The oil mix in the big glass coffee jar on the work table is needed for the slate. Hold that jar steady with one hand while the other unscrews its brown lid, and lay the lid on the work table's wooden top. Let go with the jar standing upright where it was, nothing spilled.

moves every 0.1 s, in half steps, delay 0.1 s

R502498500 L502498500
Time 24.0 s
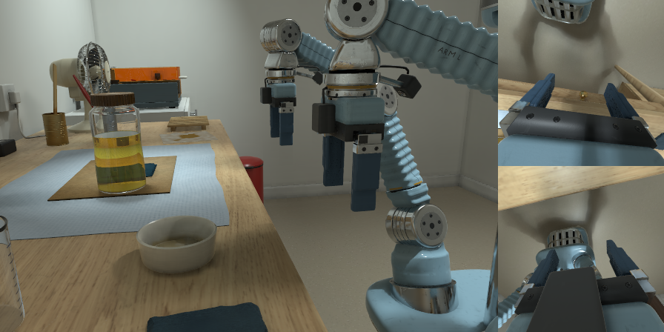C515 R516545473500600500486500599094e579526503 L530545372500600500514500401094e600525364

E506510
E520536
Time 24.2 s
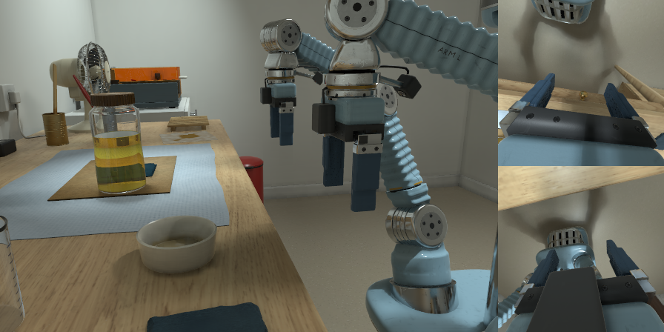C515 R516545473500600500486500599094e579526503 L530545372500600500514500401094e600525364

E539569
E554596
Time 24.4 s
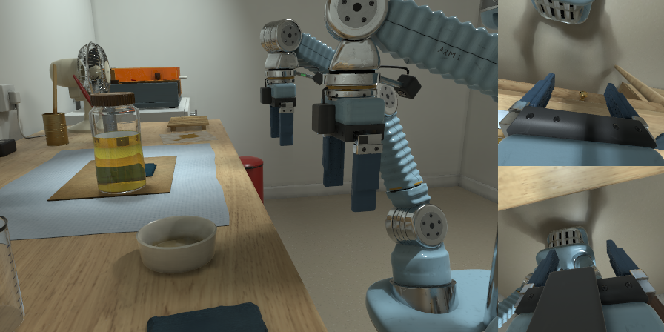C515 R517545473500600500486500599094e579526503 L530545372500600500514500401094e600525364

E559606
E553595
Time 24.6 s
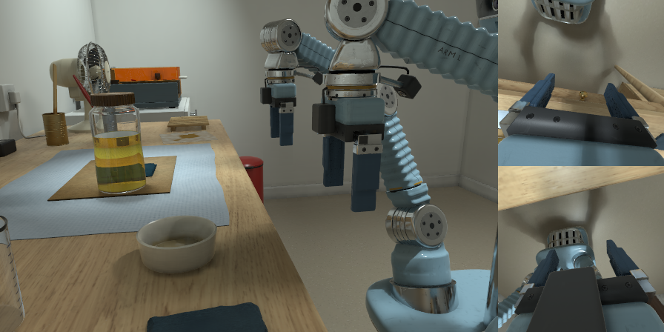C515 R516545473500600500486500599094e579526503 L530545372500600500514500401094e600525364

E536564
hold
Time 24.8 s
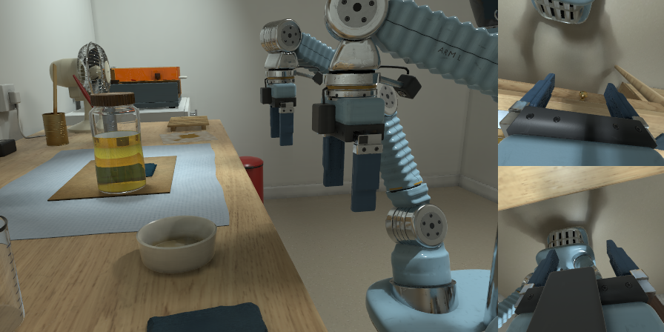C515 R516545473500600500486500599094e579526503 L530545372500600500514500401094e600525364

hold
hold
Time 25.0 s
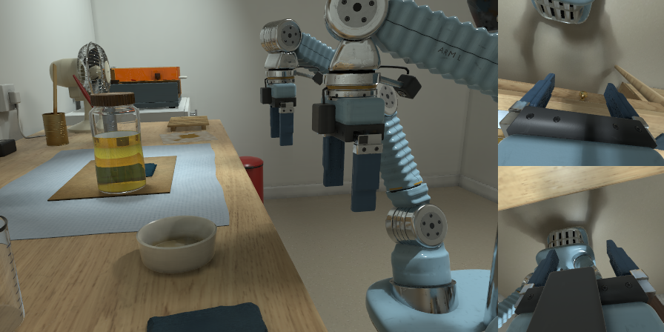C515 R516545473500600500486500599094e579526503 L530545372500600500514500401094e600525364

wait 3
R502496500 L502496500
R502490500e498494500 L502490500e498494500
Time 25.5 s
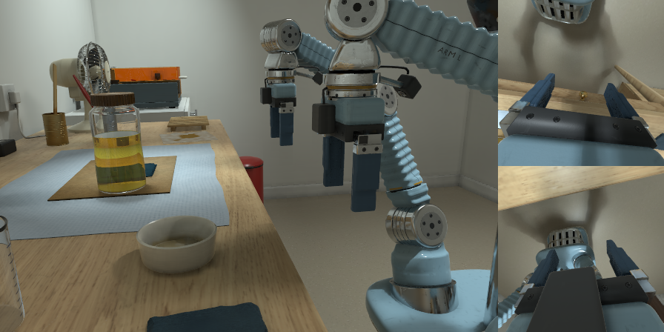C515 R516545473500600500486500599094e579526503 L530545372500600500514500401094e600525364

R502478500e498482500 L502478500e498482500
R502462500e498466500 L502462500e498466502
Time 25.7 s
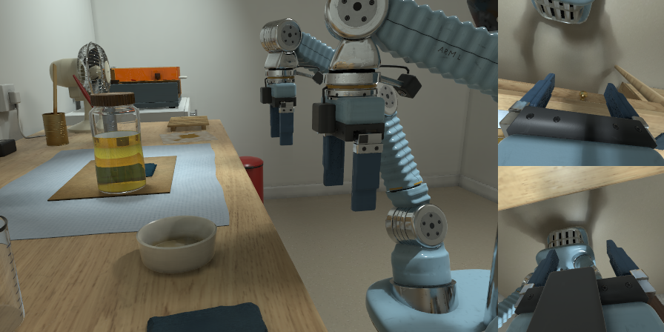C515 R517545473500600500486500599094e579526503 L530545372500600500514500401094e600524364

R502448500e496458497 L502448500e495458503
R502442500e493456495 L502442500e491456504
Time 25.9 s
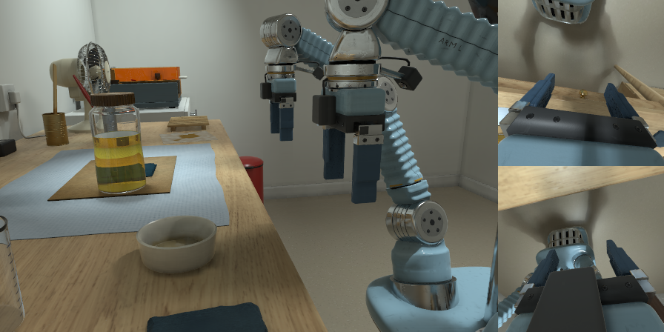C515 R517541473500600500486500599094e579523503 L530541372500600500514500401094e600521364

R502448500e494458497 L500448500e493458503
R500452500e498456500 L500452500e498456502
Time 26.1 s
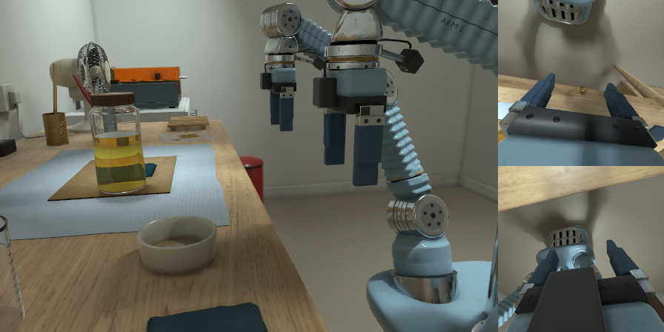C515 R517536473500600500486500599094e578518502 L531536372500600500514500401094e599517365

R502454500e500454500 L502454500e500454500
R502452500e500454500 L502452500e500454500
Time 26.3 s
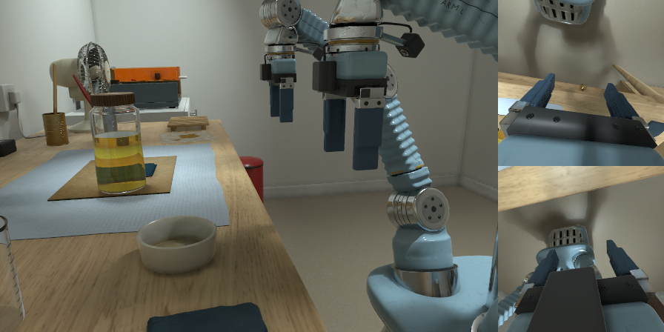C515 R516531473500600500486500599094e578514502 L530531372500600500514500401094e599513365

R502452500e498456500 L502452500e498456500
R500452500e498456500 L502454500e498456500
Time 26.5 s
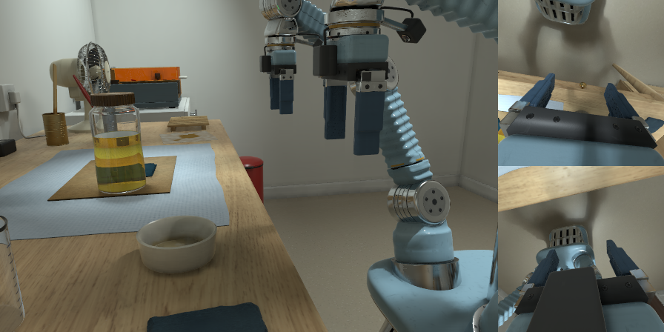C515 R517526473500600500486500599094e578509502 L530526372500600500514500401094e599508365

R502458500e502454500 L502458500e502454498
R502468500e507456505 L502468500e507458497
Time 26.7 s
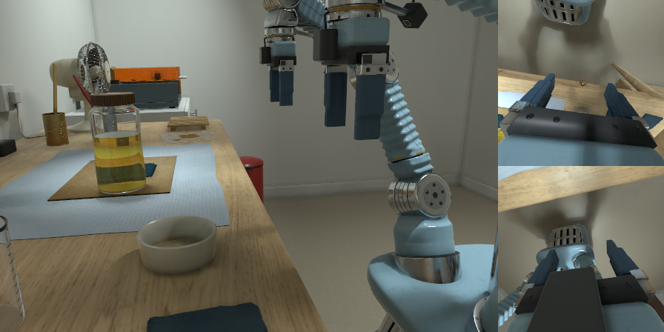C515 R516522473500600500486500599094e578505502 L530522372500600500514500401094e599503365

hold
hold
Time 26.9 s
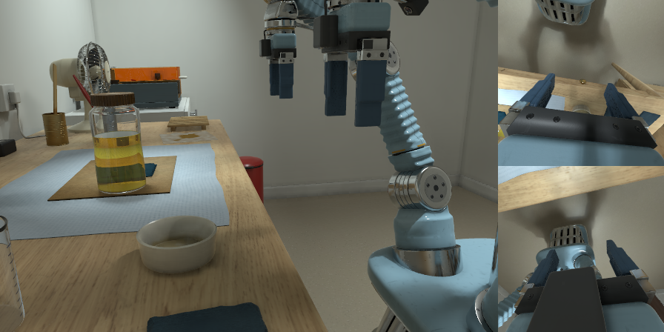C515 R516518473500600500486500599094e579499503 L530518372500600500514500401094e600498364

hold
hold
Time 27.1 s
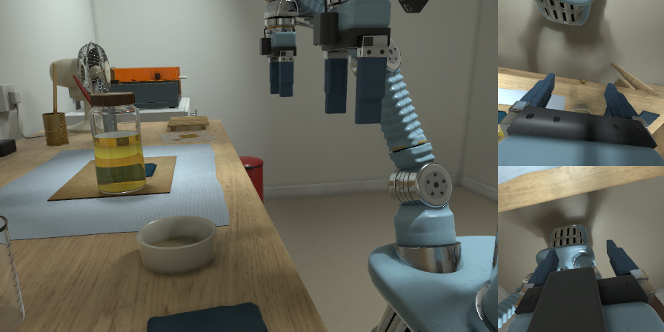C515 R516518473500600500486500599094e579499503 L530519372500600500514500401094e600498364

hold
R498498498500500502500 L502496500500504500500
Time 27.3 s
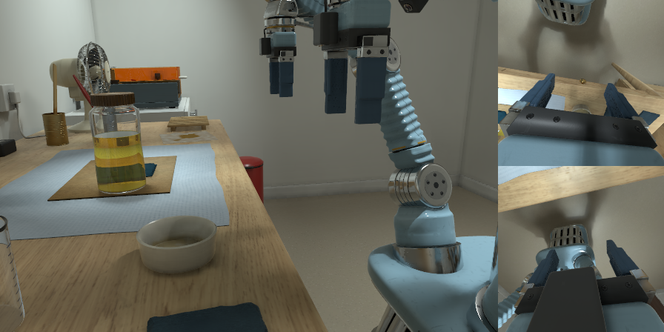C515 R516518473500600500486500599094e579499503 L530518372500600500514500401094e600498364

R486502489498498510500 L502496500500528500500
R468508477495496517500 L502498500500556500500
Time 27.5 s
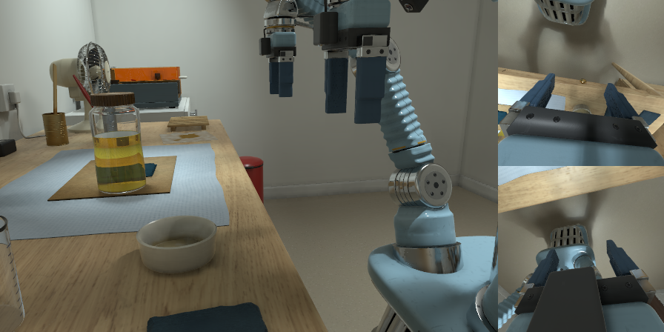C515 R516519473499600500486500599094e579499503 L530518372500600500511500401094e600498364

R450514466491492527500 L502498500500572500500
R437518457489492535500 L502498500500574500500
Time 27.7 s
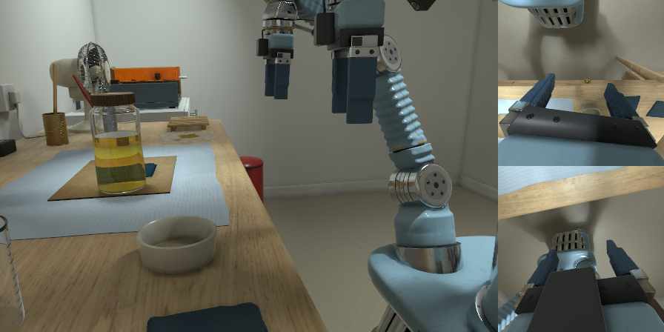C515 R512520470492600498484501599094e579499503 L530518372500600500489500401094e600498364

R431518454488492539500 L502496500500574500500
R429516454488490540500 L502496498500574500500
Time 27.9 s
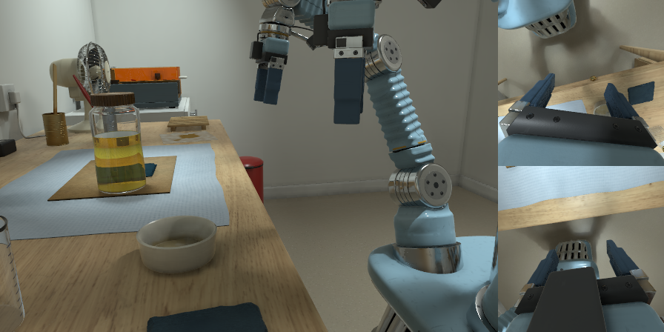C515 R505522465481598494481503598094e580499503 L530519373500600500463500407094e600498364

R429516454486490540500 L502496500500576500500
R429516454486490540500 L502498500500574500500
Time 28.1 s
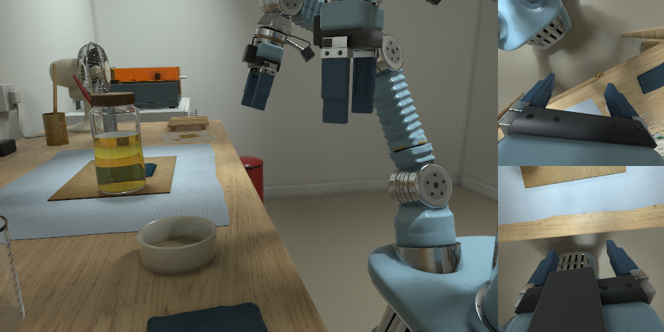C515 R498524461468594489477504597094e581499504 L530518372500600500440500420094e600498364

R429516454486492540500 L502498500500574502500
R430514452488492540500 L502498498500574502500
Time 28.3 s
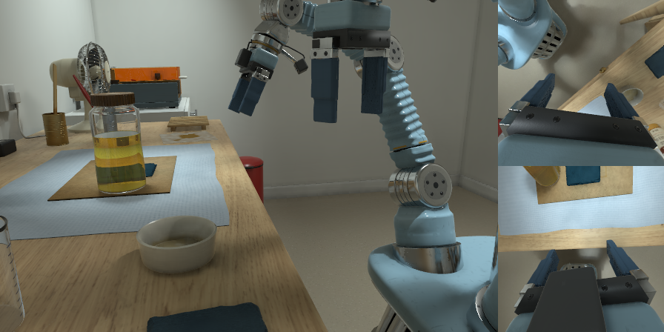C515 R490526456457589484474505596094e582499504 L530518373500600500422500438094e600498363

R432514452488490540500 L502496500500576500500
R432514452488490542500 L502496500500576500500
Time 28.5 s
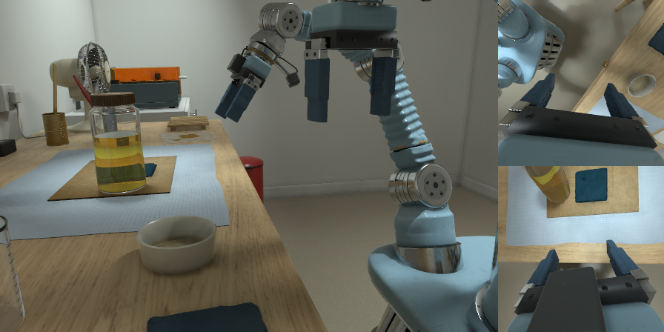C515 R483528451446581479470505595094e582499504 L531518372500600500408500460094e600498363

R431514454486490542500 L500496500500576500500
R434512453486490540500 L502496500500574500500
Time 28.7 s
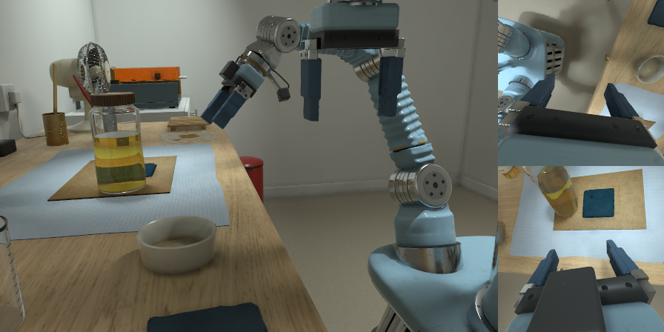C515 R476530446436572474466504594094e581499504 L530518372500600500401500486094e600499363

R431512454486492540500 L502498500500574500500
R433512457488492539500 L502498500500574500500
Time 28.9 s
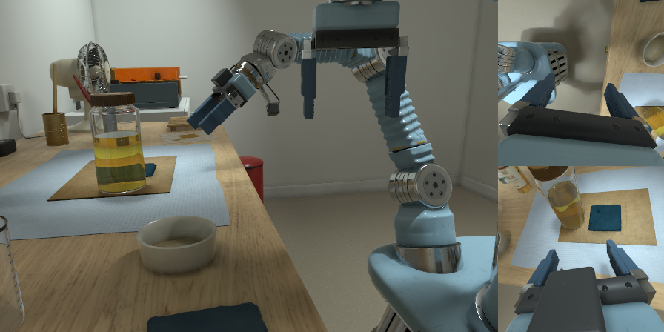C515 R469531442428562468463504593094e579499504 L530518372500600500401500512094e599499362

R441510458489492537500 L502496500500574500500
R450508462490492533500 L502496502500574500500
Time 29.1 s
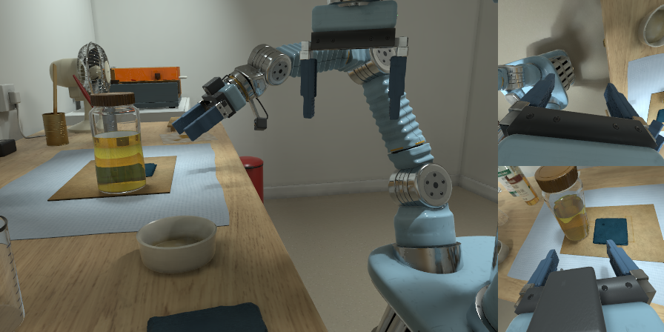C515 R462533437422551464460502592094e576500503 L530518372500600500407500537094e599499362

R461506470491494527500 L502498500500574500500
R470504476494494521500 L502498500500570502500
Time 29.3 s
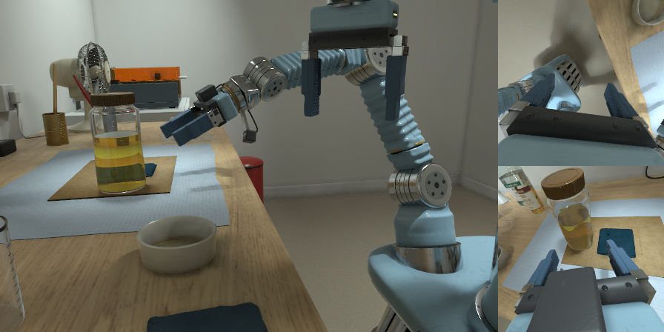C515 R458534433418541461457501590094e574501500 L530518372500600500420500560094e599499362

R484500487 L502498500500546502500
L502496500500518500500
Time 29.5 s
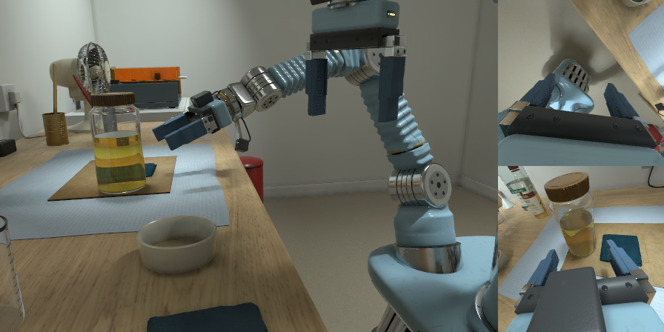C515 R455535431416535458456500590094e572501496 L530518372500600500436500577094e599499362

hold
R500496502
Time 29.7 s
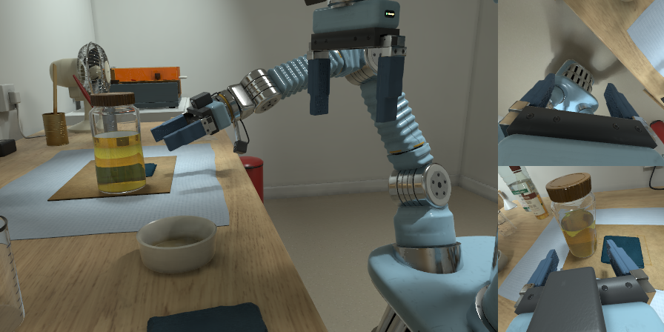C515 R455535431416535458455500590094e572501495 L530518372500600500439500579094e599499362

hold
hold
hold
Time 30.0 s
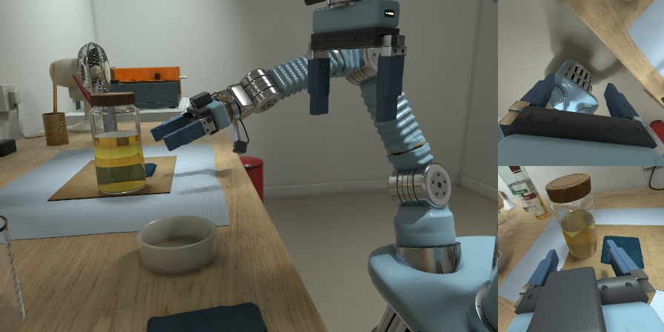C515 R454535431416535458456500590094e572501495 L530518372500600500438500579094e599499362

R504494503 L504496501
hold
hold
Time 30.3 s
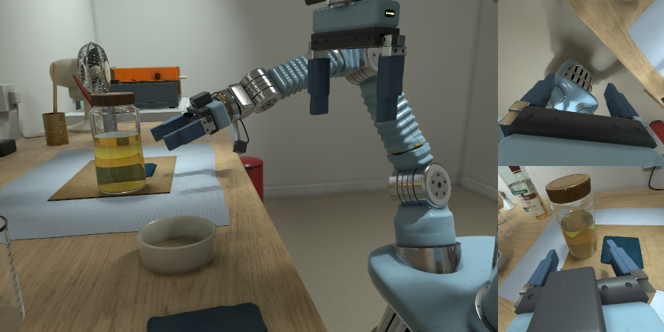C515 R454535431416535458456500590094e572501495 L531518372500600500438500579094e599499362

L502496502
hold
hold
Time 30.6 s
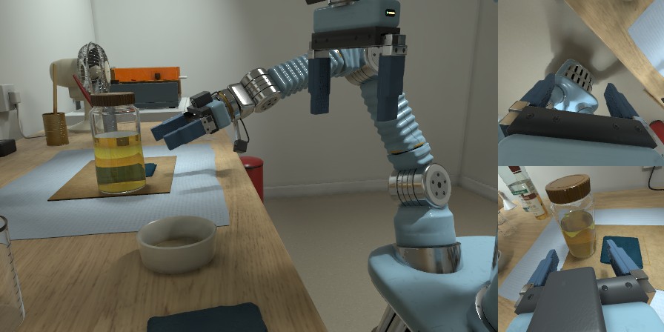C515 R455535431416535458456500590094e572501495 L531518373500600500438500579094e599499362

R479512484
R453526469
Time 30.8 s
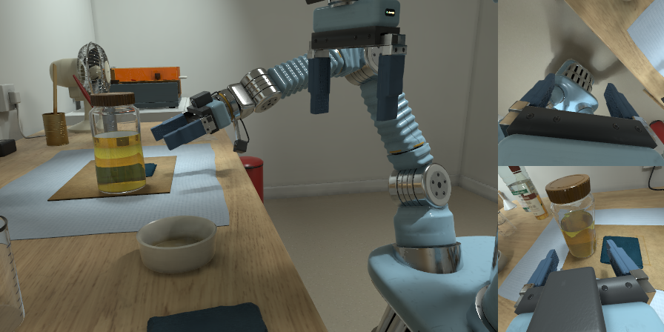C515 R454535431416534458456500590094e572501495 L531518373500600500438500579094e599499362

R440528464 L500498498
R444510471
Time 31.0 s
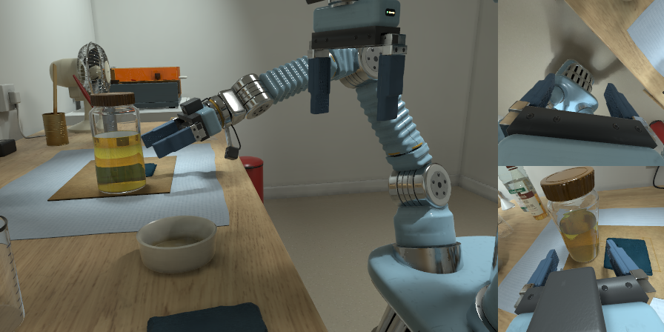C515 R448538427416535458456500590094e568502492 L531518373500600500438500579094e599499362

R456500477
R465496483
